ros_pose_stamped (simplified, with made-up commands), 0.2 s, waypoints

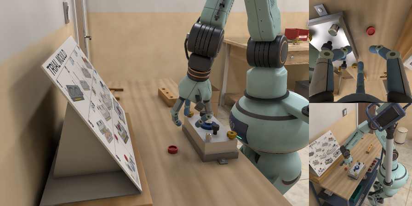R 332 194 105, 4 -28 -96, 76 -61 21, 49, tips 0 -32 147, 28 17 147, -28 17 147. Base. Camera 562 871 428, -17 -92 -36, -98 18 0
pose: {position: {x: 0.3318, y: 0.1937, z: 0.1049}, orientation: {x: 0.897, y: 0.418, z: -0.041, w: 0.135}}
gripper: {position: 0.0490}
thumb: {thumb_x: 0.0000, thumb_y: -0.0322, thumb_z: 0.1465}
index: {index_x: 0.0283, index_y: 0.0166, index_z: 0.1467}
middle: {middle_x: -0.0281, middle_y: 0.0165, middle_z: 0.1467}
base: {forward: 0.0000, left: 0.0000, turn_left: 0.000}

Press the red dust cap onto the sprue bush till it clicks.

pose: {position: {x: 0.3562, y: 0.2052, z: 0.0914}, orientation: {x: 0.934, y: 0.292, z: -0.014, w: 0.204}}
gripper: {position: 0.0493}
thumb: {thumb_x: 0.0000, thumb_y: -0.0318, thumb_z: 0.1469}
index: {index_x: 0.0280, index_y: 0.0166, index_z: 0.1468}
middle: {middle_x: -0.0279, middle_y: 0.0165, middle_z: 0.1467}
base: {forward: 0.0000, left: -0.0001, turn_left: 0.000}
